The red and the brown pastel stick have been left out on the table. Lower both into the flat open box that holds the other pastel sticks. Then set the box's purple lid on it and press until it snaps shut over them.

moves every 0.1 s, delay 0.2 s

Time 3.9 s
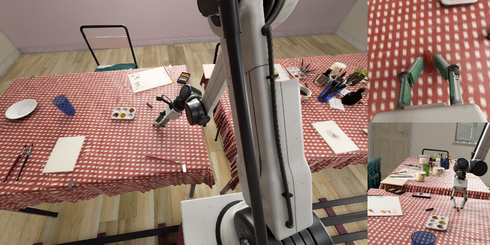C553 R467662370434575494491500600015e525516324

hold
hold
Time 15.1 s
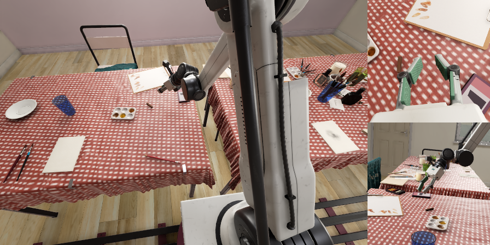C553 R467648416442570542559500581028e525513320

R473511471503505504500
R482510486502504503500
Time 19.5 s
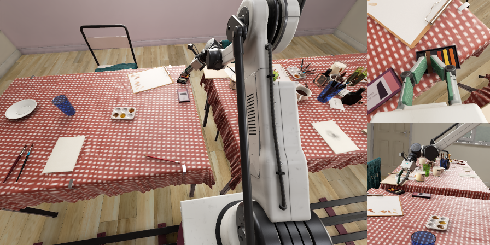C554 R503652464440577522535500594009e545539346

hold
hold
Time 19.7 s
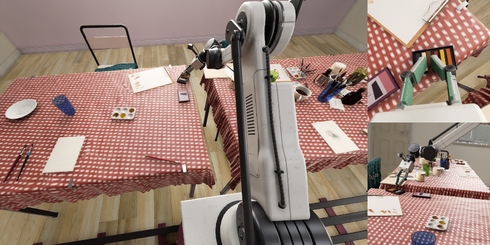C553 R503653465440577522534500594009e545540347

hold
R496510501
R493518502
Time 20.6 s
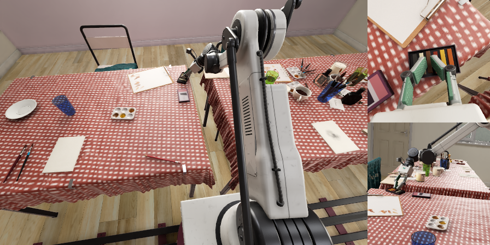C553 R502660466440577522534500594012e544545349

hold
hold
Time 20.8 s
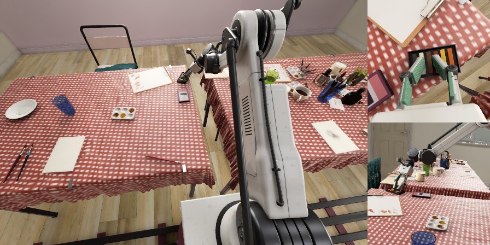C553 R502660466440577522534500594018e544545350

hold
R500488497500503501540
R499476494500508501540
R499470484501514502540
R498473476502520502540
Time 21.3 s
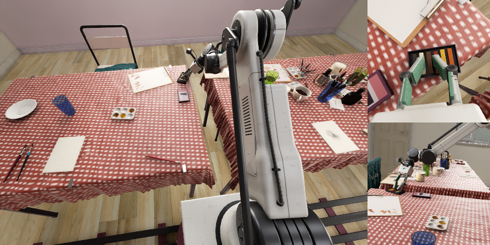C554 R502659466440576523536500593023e544542348

R499480468502523503540
R499484464502524503533
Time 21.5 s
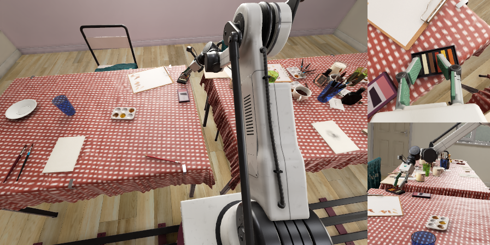C553 R501654464441576528543500590048e544535344

R499488462502525504500
R499490461503525503500
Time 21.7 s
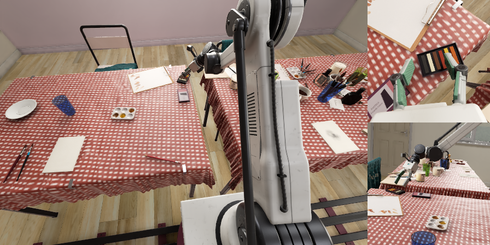C553 R501650459444575536554500584077e543528339

R499492461503525503500
R498494460503525502500
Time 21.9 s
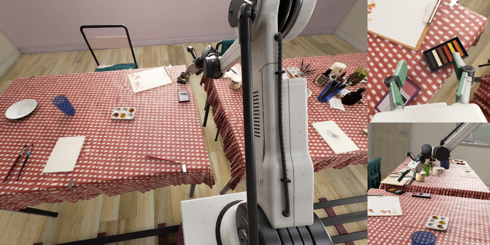C553 R501649453448573544565500576088e541522334

R499496460503525502500
R499498459503525502500
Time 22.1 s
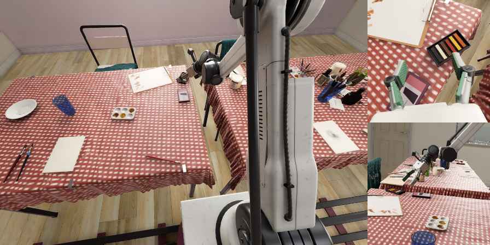C553 R501647447454571552575500566088e539518329

R500500458503525502500
R500502458503525502500
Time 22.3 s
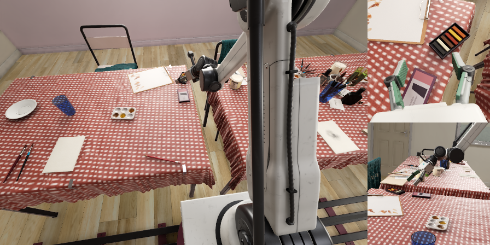C553 R501647440461570559583500556088e537514325

R500503459503525501500
R500505464504524501500
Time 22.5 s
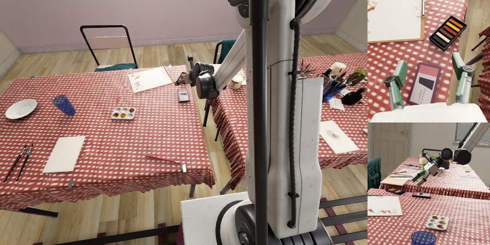C553 R501647434468569565590500544088e534512322

R499507475503521501500
R499508487503517501500
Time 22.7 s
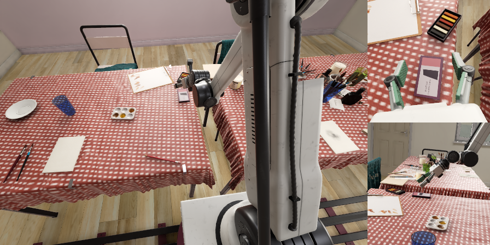C553 R501648427477567570595500531088e531511319

R499507496
R500504500501506500500
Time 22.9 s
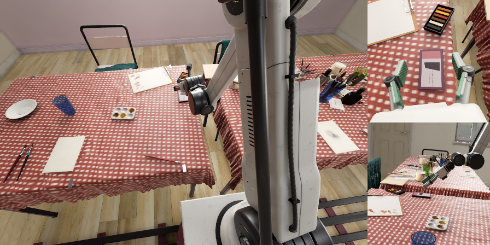C553 R501649423485566574598500520088e528511319

R500502500
hold
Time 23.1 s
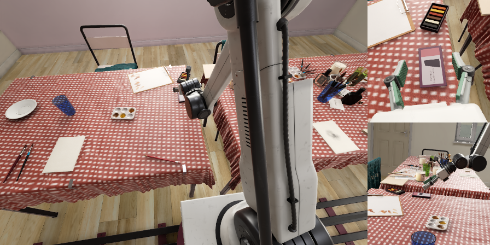C553 R501650423489565575599500515088e526512320

hold
hold
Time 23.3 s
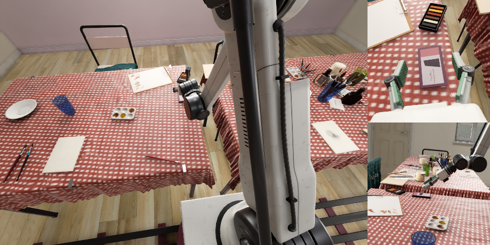C553 R501650423490565576599500513088e526512320

R500510503
R499519506
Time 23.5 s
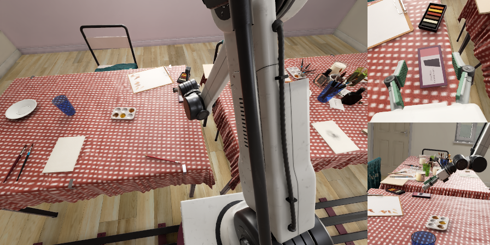C553 R501650423490565576599500513088e526512320

R499528510
R499530510
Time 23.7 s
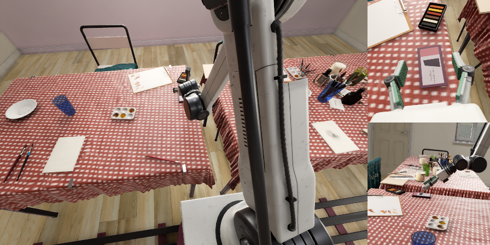C553 R501652423490565576599500513088e525514322

R499526508
R499520505
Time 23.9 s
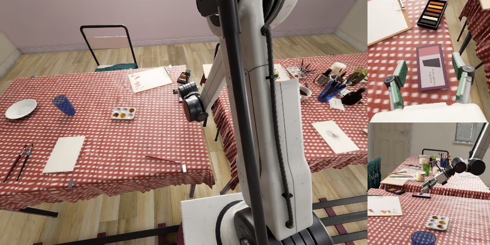C553 R500657425490565576599500513088e524518326

R499512503
R500506501
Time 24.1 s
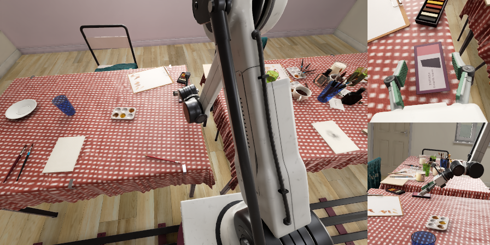C553 R500661426490565576599500513088e523521329

hold
R500501500500500500473
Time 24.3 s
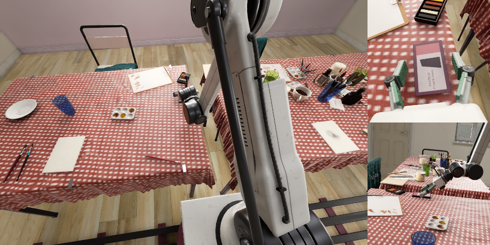C553 R500662426490565576599500513088e523522330

hold
hold
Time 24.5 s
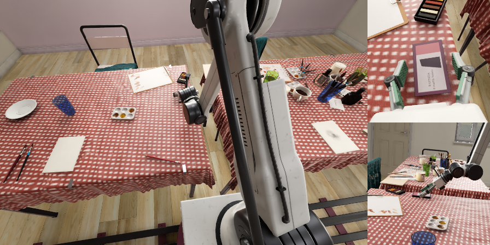C553 R500662426490565576599500513086e523523330

hold
hold
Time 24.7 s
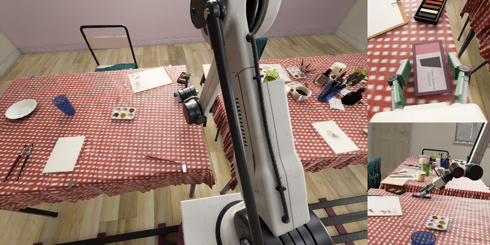C553 R500662426490565576599500513065e523523330

hold
R500500500500500500494
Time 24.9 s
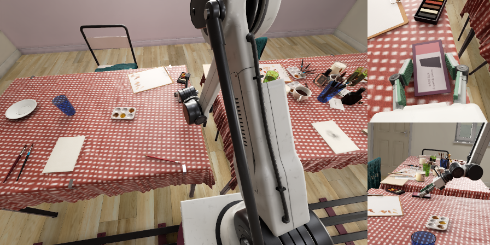C553 R500662426490565576599500513065e523523330

hold
hold
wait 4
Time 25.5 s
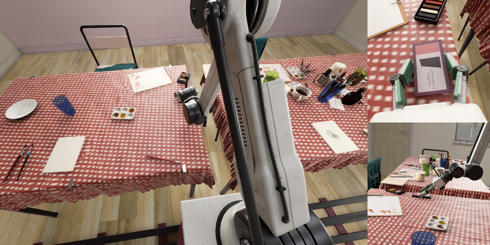C553 R500662426490565576599500513065e523523330

hold
R500486504500502500500
R501474512500505500500
R501468530500511500500
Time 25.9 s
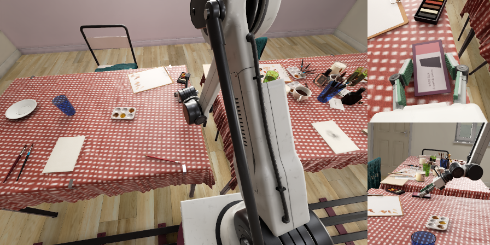C553 R500662426490565576599500513065e523522329

R501471549500516500500
R501479565500520500500
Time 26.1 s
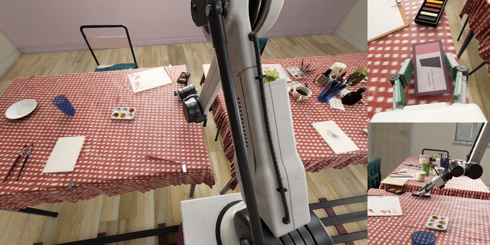C553 R500658428492565576599500510065e524519327

R501486572501523500500
R500493574501524500500
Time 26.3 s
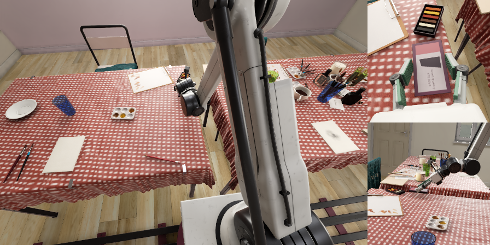C553 R500654436499566575600500502065e523519326

R500500573501524500500
R501506562501521500500
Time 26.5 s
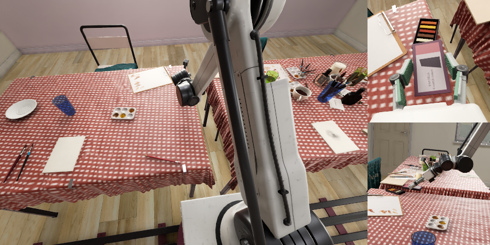C553 R501652448508566575599500489065e521523329

R502511548501516499500
R502510529501510499500
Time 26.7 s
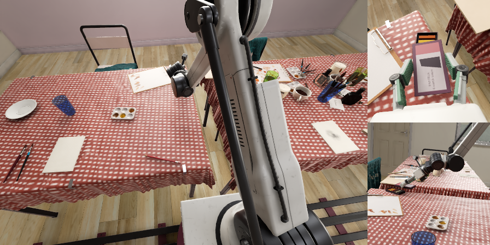C553 R501651459517566573597500477065e519529334

hold
R501503505501502500500
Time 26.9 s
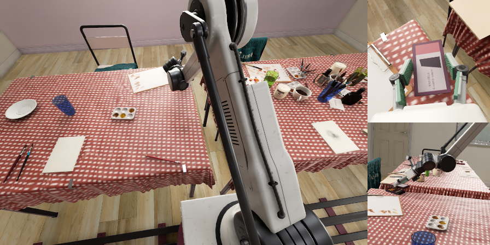C553 R501653466524566572595500468065e517534337

hold
hold
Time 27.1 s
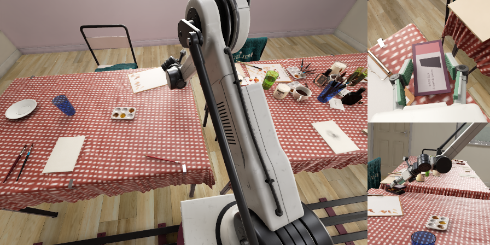C553 R501654468526565571594500466065e517535338

hold
R499503502498500498500
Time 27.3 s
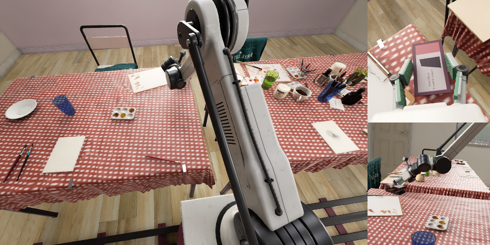C553 R501654468526565571594500466065e517535338

R499506503496500496500
R498507503495500495500
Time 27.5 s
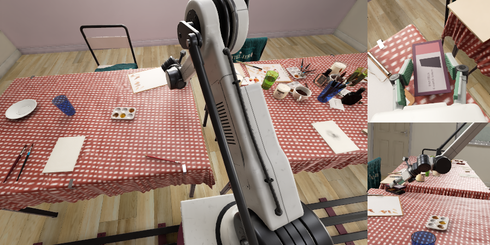C553 R501654468526565571594500466065e517535338

R499508502495500496500
R499509501496500497500
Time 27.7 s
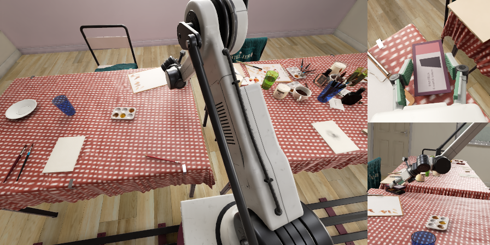C553 R501655469528566570594497466065e516537339

R500510501
hold
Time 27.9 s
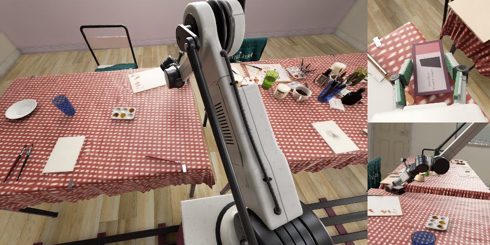C553 R501656469529567568594494466065e516538340

R500505500
R499502498
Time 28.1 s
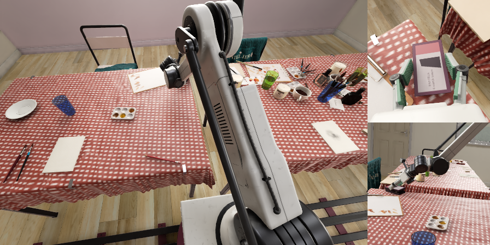C553 R501658469530568567594492466065e515539340

R499501497
R500501496
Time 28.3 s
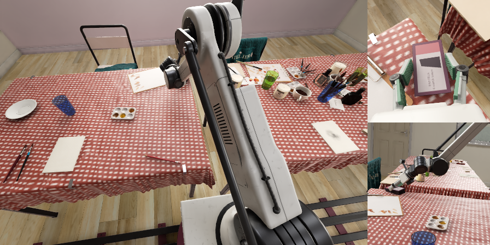C553 R501659470530568567594492466065e515539340

R503501497
R503501497501500501500
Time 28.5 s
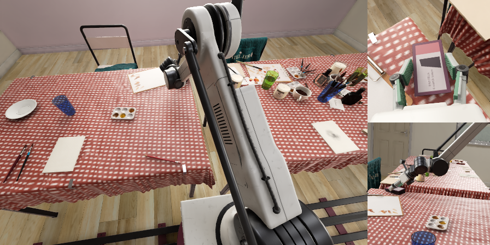C553 R501659469530568567594492466065e515539340

R503502498502500502500
R502504498505500504500
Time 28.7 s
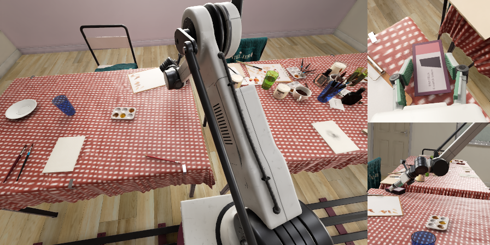C553 R501659469530568567594492466065e515539340

R501505499506500505500
R501506499505500504500
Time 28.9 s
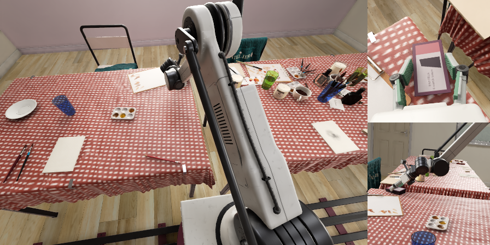C553 R501659468529567568594494466065e516539340

R501505499
R500504500
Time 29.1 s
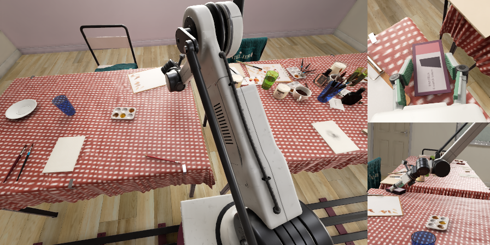C553 R501660468527565571594498466065e516539340

hold
hold
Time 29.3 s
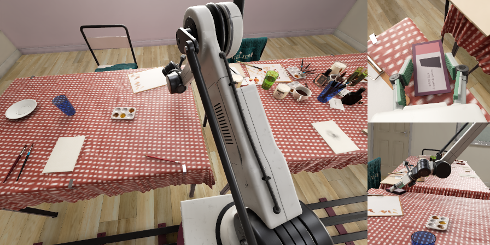C553 R502661468526565572594500466065e516539341

R500501500500500500490
hold
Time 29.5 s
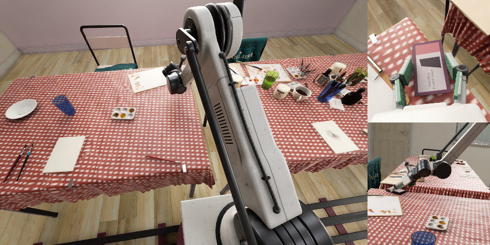C553 R502661468526565572594500466065e516539341

R500502500
R500503500
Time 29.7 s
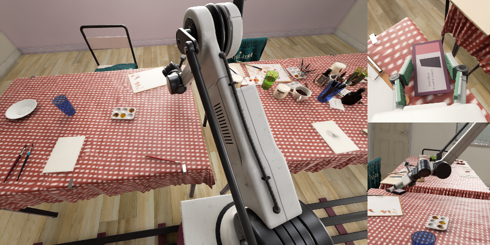C553 R502661468526564572594500466065e516539341

R500505501
R500506501
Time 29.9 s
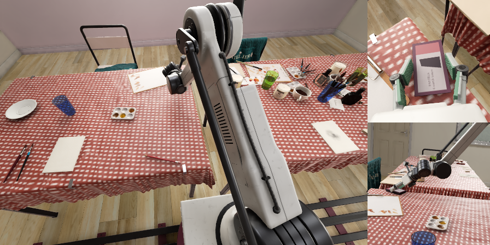C553 R502661468526564572594500466065e516540341

R500507501
hold
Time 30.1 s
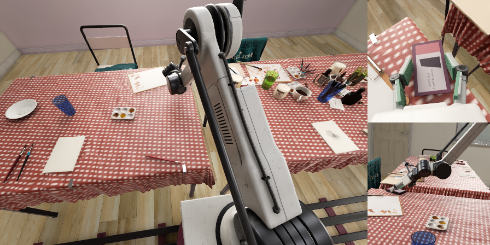C553 R502661468526564572594500466065e516540341

hold
hold
R500504501
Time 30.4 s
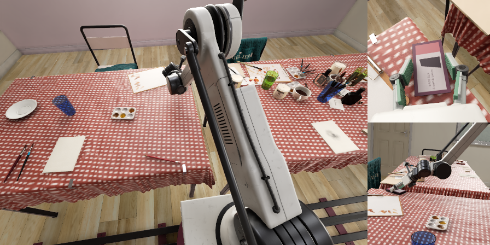C553 R501661468526564572594500466065e516540341

R500501500
R500497500
R500495500
R500494500
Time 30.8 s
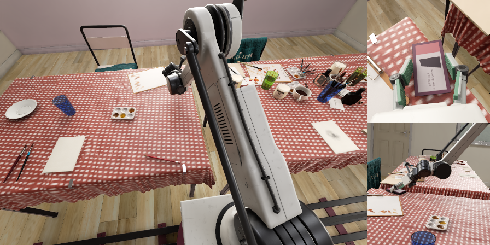C553 R502661468526564572594500466065e516540341

hold
hold
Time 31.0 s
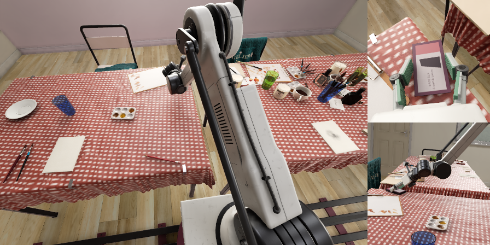C553 R502661468526565572594500466065e516539340

hold
hold
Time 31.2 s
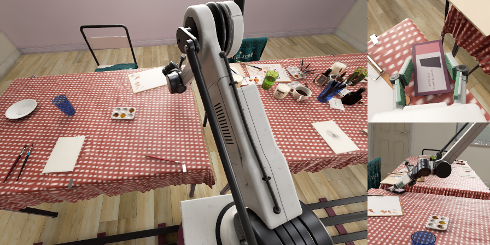C553 R502660468526565572594500466065e516539340

hold
R500503500
R500505500500500500517
R500505500
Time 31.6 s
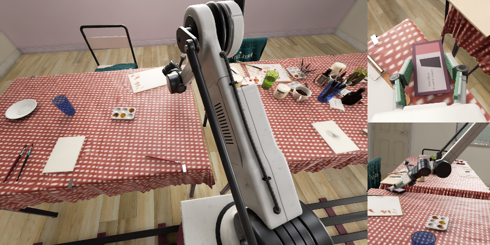C553 R502660468526565572594500466065e516539340

hold
hold
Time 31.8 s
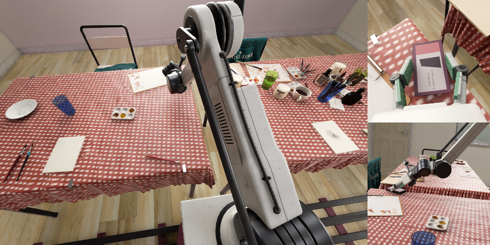C553 R502661468526565572594500466068e516539341

R500499499
R499486497
